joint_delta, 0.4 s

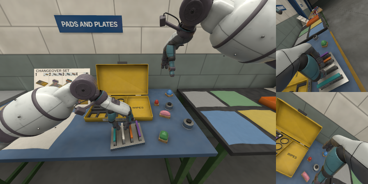R joints 132 45 -67 109 72 -98 58, 738 -154 1174, 0 0 -100, 100 0 0, 119, tips 21 -14 152, 30 130 154, 6 130 155. L joints 93 50 -49 126 89 -77 -10, 577 80 932, 1 0 -100, -21 98 0, 12, tips 22 -41 153, 29 -74 155, 6 -73 153. Torso joints 325. Base. Camera 257 0 1301, 88 0 -48, 0 -100 0

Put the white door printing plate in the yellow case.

L502499501500502498501504t500503501i501494501m500500500
